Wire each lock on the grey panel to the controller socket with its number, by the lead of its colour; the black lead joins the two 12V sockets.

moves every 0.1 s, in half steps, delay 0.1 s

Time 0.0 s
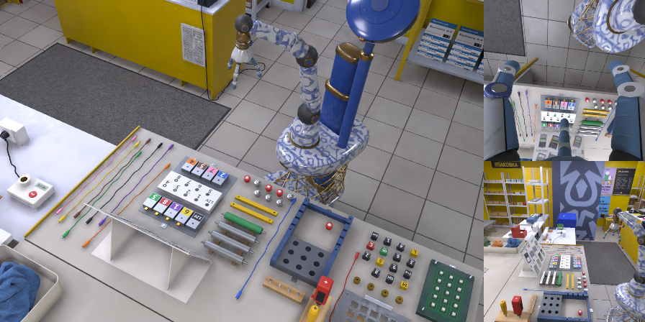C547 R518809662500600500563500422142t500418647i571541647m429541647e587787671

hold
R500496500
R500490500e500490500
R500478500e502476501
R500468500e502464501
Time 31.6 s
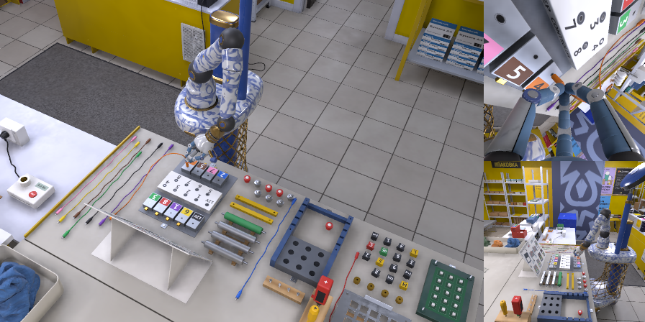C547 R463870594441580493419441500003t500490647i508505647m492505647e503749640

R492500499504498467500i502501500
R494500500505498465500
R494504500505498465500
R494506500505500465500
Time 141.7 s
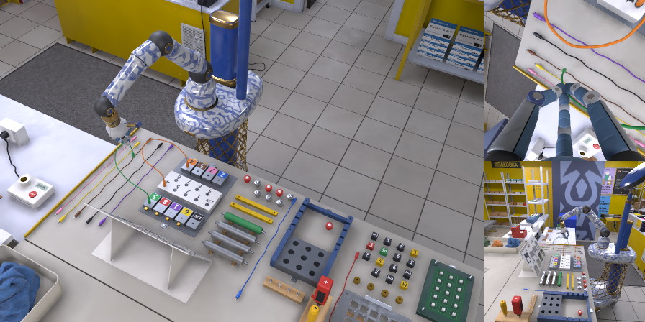C547 R399848597515595527453531417000t500495648i506504649m492505649e438754636

hold
hold
hold
hold
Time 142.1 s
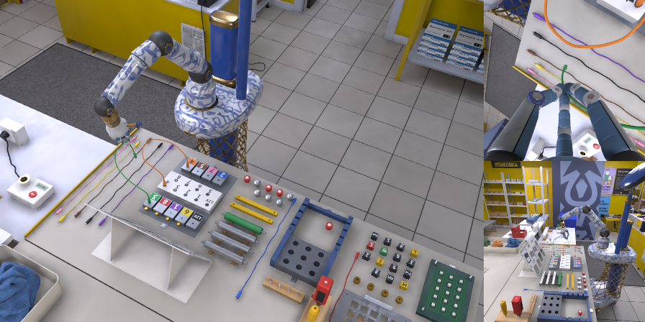C547 R399848597515595527453531417000t500495648i506504649m492505649e438754636

hold
hold
hold
hold
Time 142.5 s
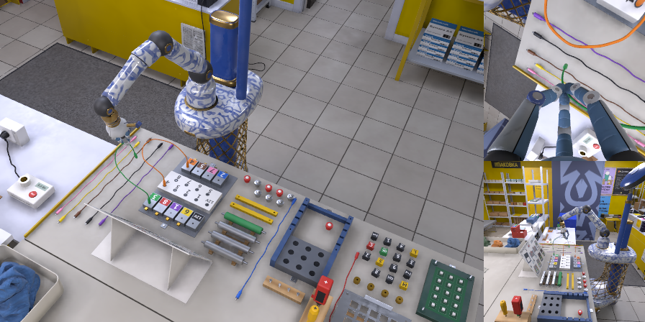C547 R399848597515595527453531417000t500495648i506504649m492505649e438754636

R502508507
R504516512
R507522516
R508524514
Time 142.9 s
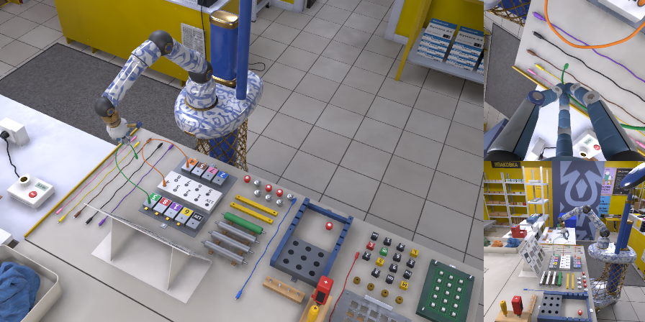C547 R400850598515595527453531417000t500495648i506504649m492505649e438753636

R503526508
R498526499
R491528484503500499500
R483532467
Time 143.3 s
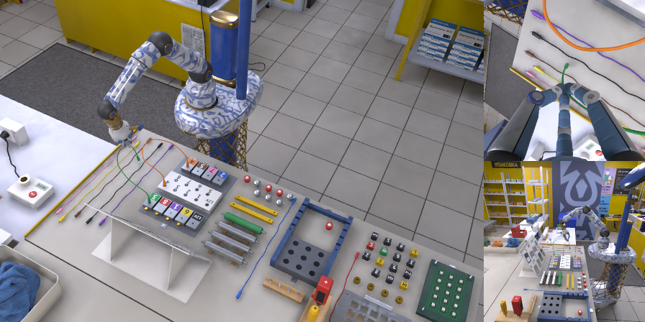C547 R400855600515595527453531417000t500495648i506504649m492505649e437754636

R475542454505500498500
R471550448508500497500
R470560445509500495500
R471568448509500495500
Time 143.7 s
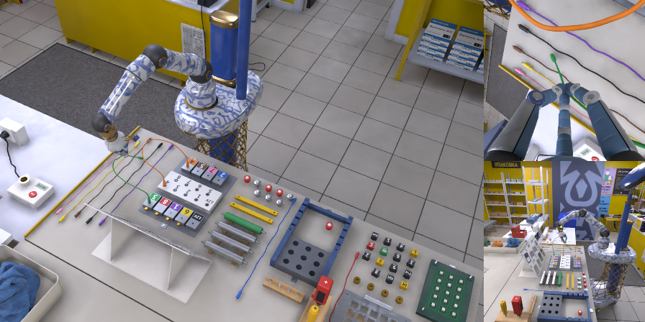C547 R395863591517594531454535419000t500495648i505504649m492505649e431766627

R474572457508500497500
R481568467506500496500
R487556478505500498500
R492544488503500499500
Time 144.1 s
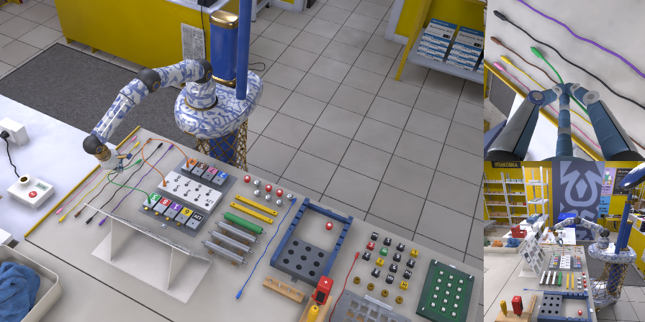C547 R390878582521590537455543422000t500495648i505504649m492505649e423792616

R496530494
R499520497500500500500
hold
R500502500
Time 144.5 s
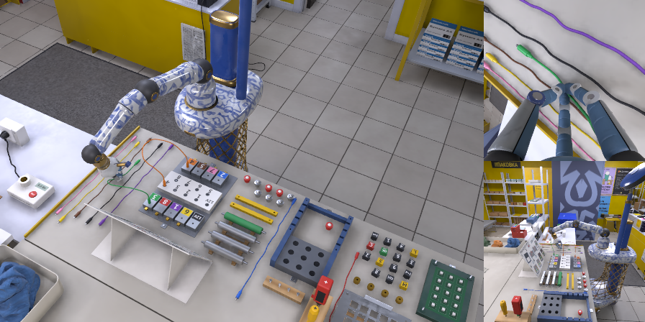C547 R389884580522590538455544422000t500495648i505504649m492505649e423797615

hold
hold
hold
R500500500t500513492i483489488m518490488
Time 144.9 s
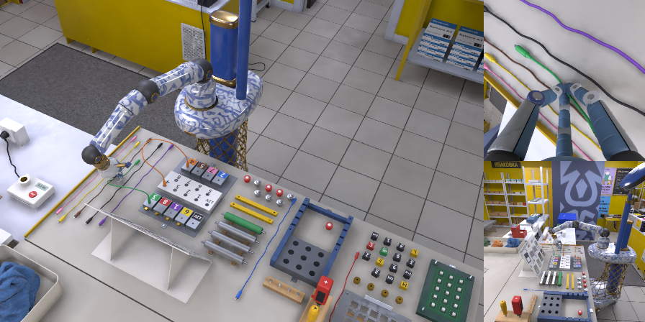C547 R389884580522590538455544422000t500495648i505504649m492505649e423797615

Rt500504495i492495493m509495493
Rt500494498i504501497m499501497
Rt500491499i507504498m495503498
Rt500490500i507505499m495504499
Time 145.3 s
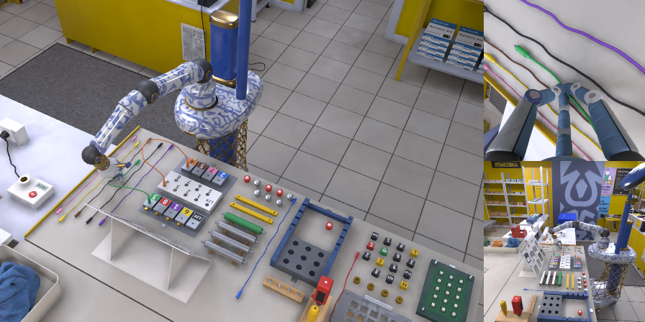C547 R389885580522590538455544422000t500493646i507503648m491504647e423797615

Rt500494500i506505499m495503499
Rt500498500i503502500m498501500
Ri500500501
R500498500i499499501
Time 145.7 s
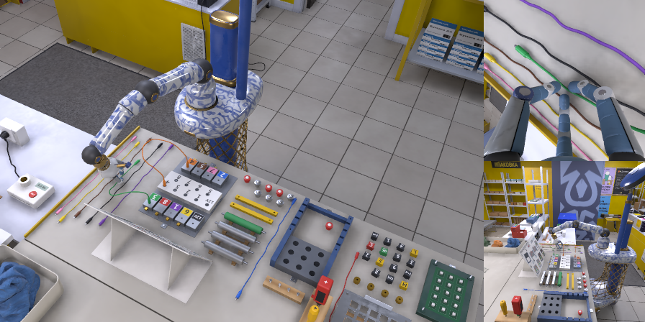C547 R389885580522590538455544422016t500484646i514508646m486508646e423797615

R498496499t500501500i499499500
R498480495
R495456491
R502438505509504495500
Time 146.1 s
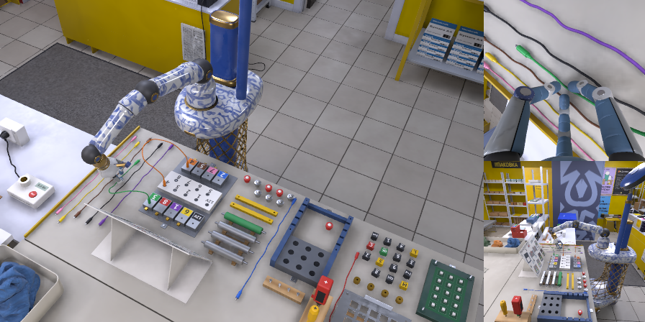C547 R389883580522590538455544422015t500485646i513508647m486508646e423797615

R518434537520514486500
R534462563529520481500
R544506575530522479500
R540542563524516482500
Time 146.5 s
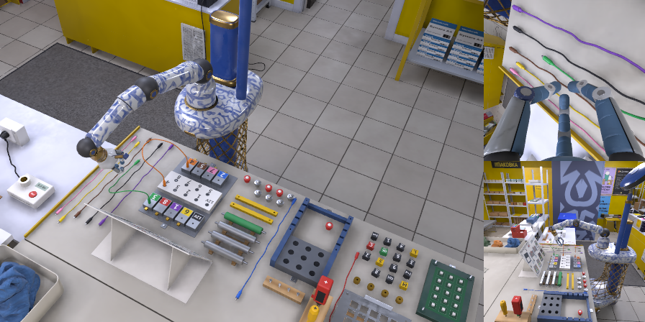C547 R394872588533582547453558433014t500485646i513507647m486508646e422793617

R527556541515510489500
R516546519
hold
R502504501
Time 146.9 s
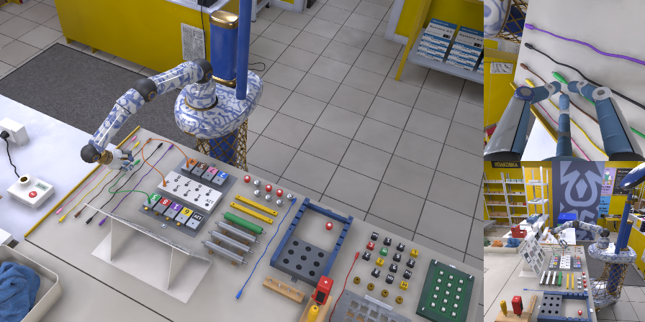C547 R399881596542574552453567442014t500485646i513507647m486508646e420796617

hold
hold
R501502503
R502504507500502500500
R505504509
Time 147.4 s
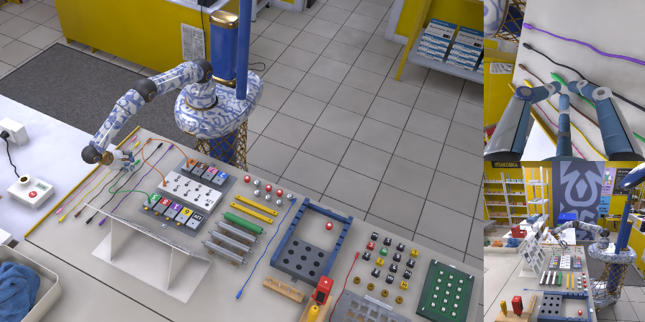C547 R399881596542575552453567442014t500485646i513507647m486508646e420796617

R505506509500502500500
R506508507500502500500
R504508506
R502508505
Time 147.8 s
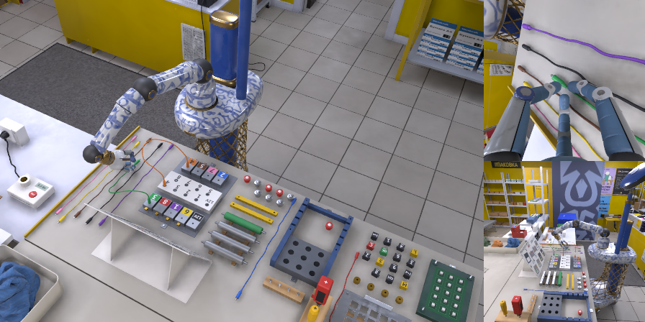C547 R400883598543574551452567443014t500485646i513507647m486508646e420795618

R501508503
R500506500
R500506500
R500506500
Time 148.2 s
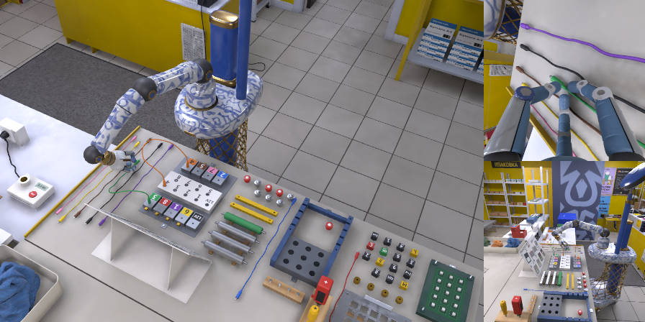C547 R400884598543574551452567443014t500485646i513507647m486508646e420795618

R500506500
R500504500
R500500500
Rm501501501
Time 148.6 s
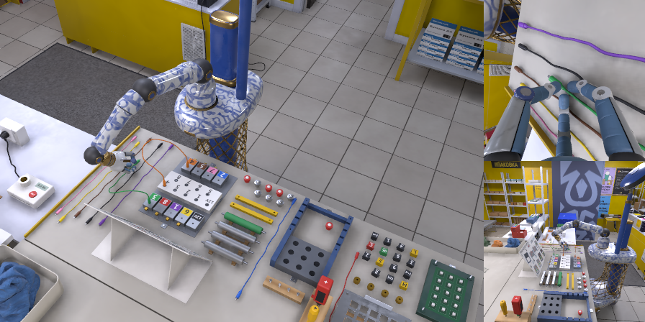C547 R400885598543574551452567443013t500485646i513507646m487507646e420796617

Ri500502501
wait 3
Ri499500500m502500500
R502504501t500504500i495498500m505498500
hold
R500506500t500504500i496498500m505498500
Rt500504500i496498500m505498500
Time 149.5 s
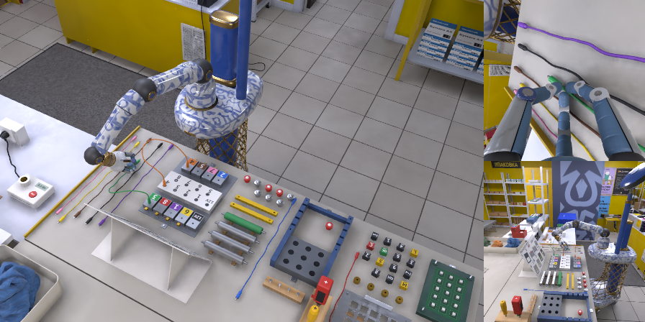C547 R401886598543574551452567443006t500488646i509505647m491505647e420796617

R499506502t500504500i495499500m505498500
R501504503t500505500i495499500m506499500
R501502503t500506500i494499500m507499500
R501494503t500507499i493499499m507499499
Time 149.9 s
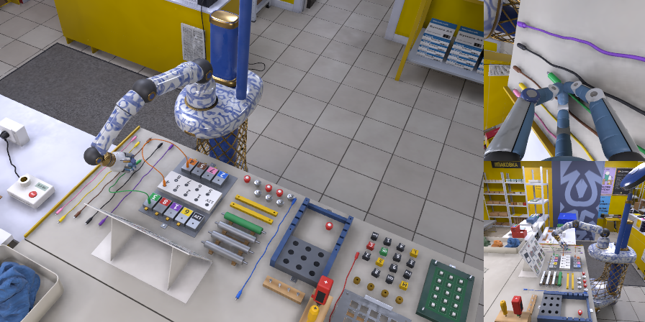C547 R400886598543575551452567443000t500491648i508502648m493501648e420797617

R501484503t500509498i496501498m504501498
R502472501t500507497i491497496m509497496
R500462500t500510494i486493492m514492492
R500458500t500513492i482490489m519489488
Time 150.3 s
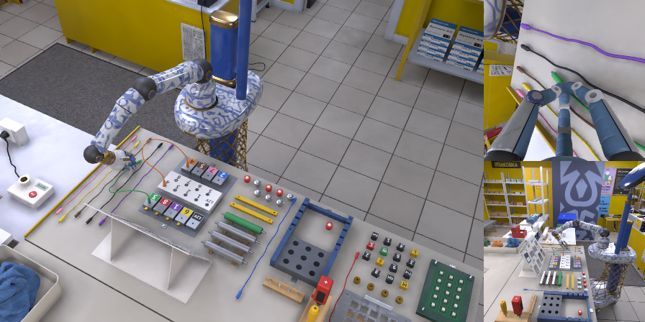C547 R401882598543575551452567443000t500494648i508504649m493504649e421793618

R500460500t500514492i480489488m520488487
R500474500
R500490500i481490488
Rm520489487
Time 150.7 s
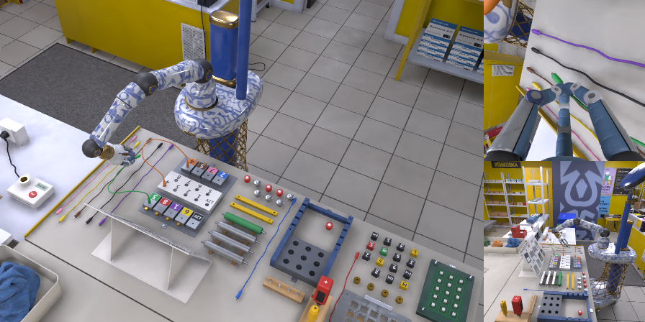C547 R400875598543575551452567443000t500494648i506503649m494503649e422789619

hold
hold
hold
hold
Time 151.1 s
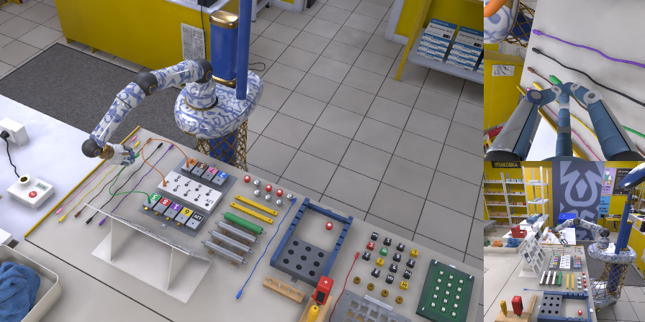C547 R400875598543574551452567443000t500494648i506503649m494503649e421789619

hold
hold
hold
hold
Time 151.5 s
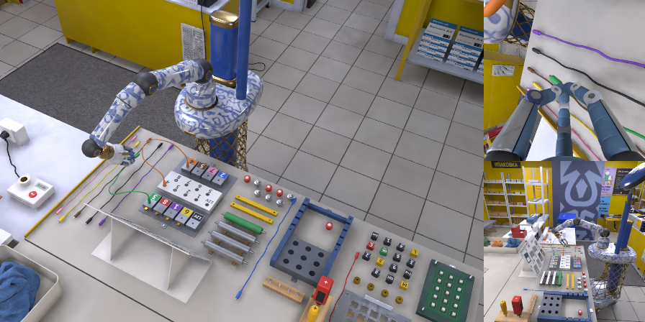C547 R400875598543574551452567443000t500494648i506503649m494503649e421789619

hold
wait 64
R500494500
R502472501497502503500
R504444501491506505500
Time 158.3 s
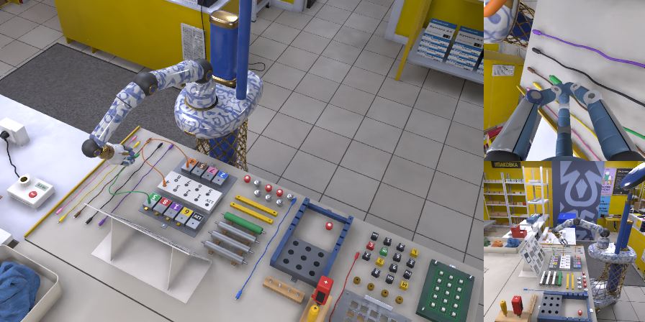C547 R400874598543575551452567443000t500494648i506503649m494503649e422787620

R509412499486510509500
R514392492480514514500
R530388477475518520500
R548396465472522523500
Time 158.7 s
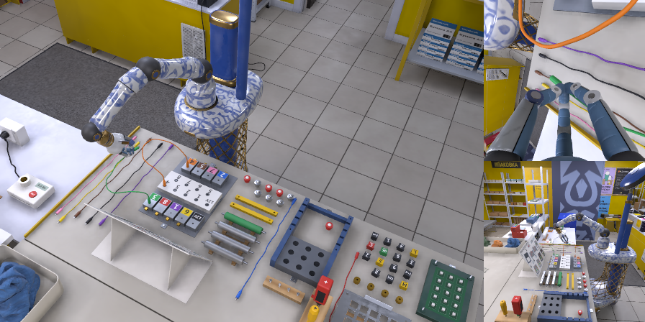C547 R402856596539584538442555440000t500494648i506503649m494503649e430766628

R565420448470526527500
R577442436467528530500
R582466427468528533500
R585482426469528535500
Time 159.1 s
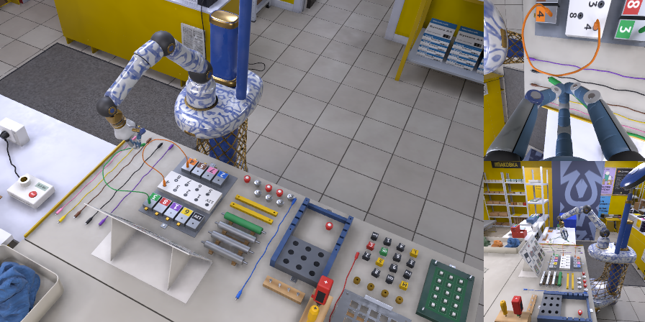C547 R414842586528595516425531442000t500494648i506503649m494503649e442751636

R584494428470530538500
R583498431471532540500
R580500439472532545500
R577502446475534548500
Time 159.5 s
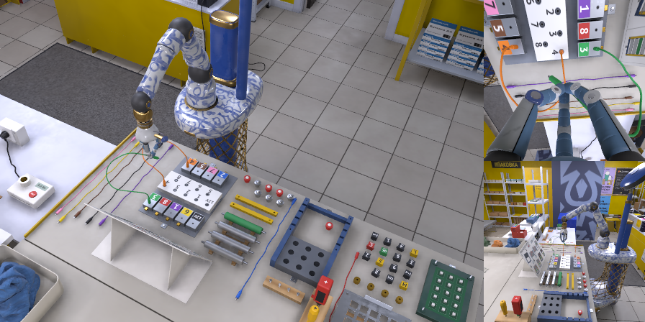C547 R431840571501600492410498457000t500494648i506503649m494503649e459742643

R576504459476536551500
R574514471478536550500
R568540486480536550500
R558564495485536550500
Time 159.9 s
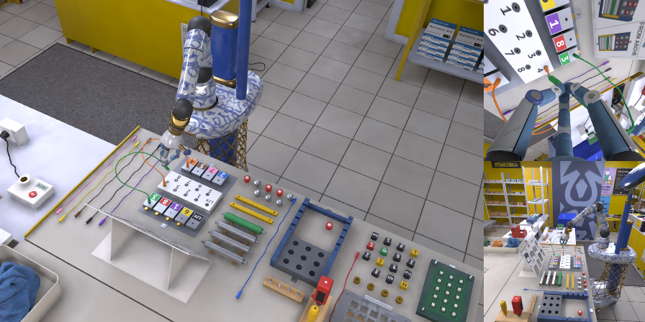C547 R447843561460589480411457487000t500494648i506503649m494503649e484743640

R540586501488528541500
R523596502492520531500
R507586503496514520500
R502566501497508512500
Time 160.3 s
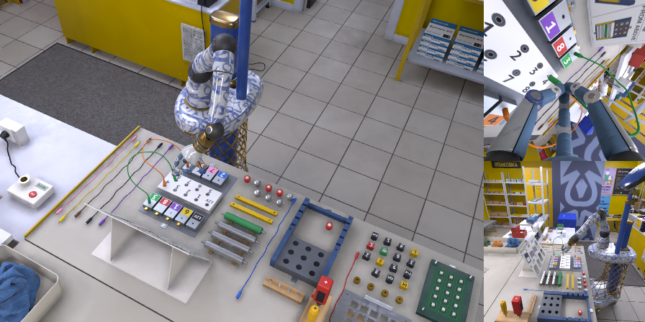C547 R454860561435574484424435507000t500494648i506503649m494503649e504758628

R497536501
hold
R499500502500500500500
hold
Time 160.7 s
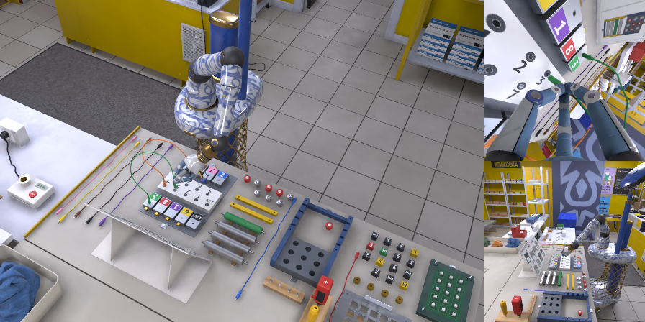C547 R454866561432572485427432509000t500494648i506503649m494503649e507762626

hold
hold
hold
hold
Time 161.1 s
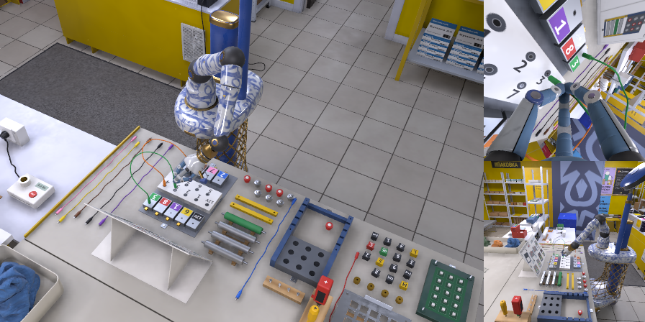C547 R454866561432572485427432509000t500494648i506503649m494503649e507762626

hold
hold
hold
hold
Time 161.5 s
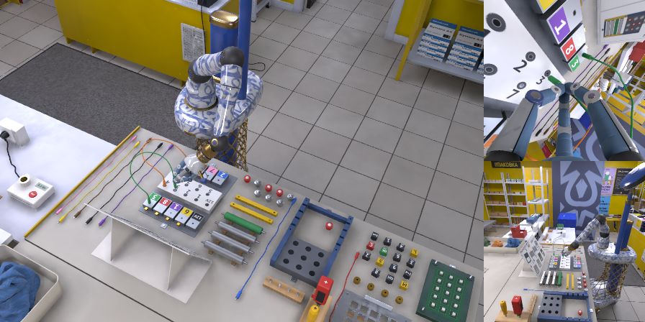C547 R454866561432572485427432509000t500494648i506503649m494503649e507762626

hold
hold
hold
hold
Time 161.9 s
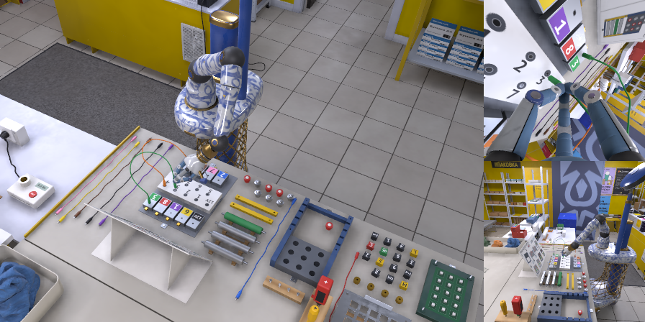C547 R454866561432572485427432509000t500494648i506503649m494503649e507762626

hold
hold
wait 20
R499500497499500502500
R499502497499502504500
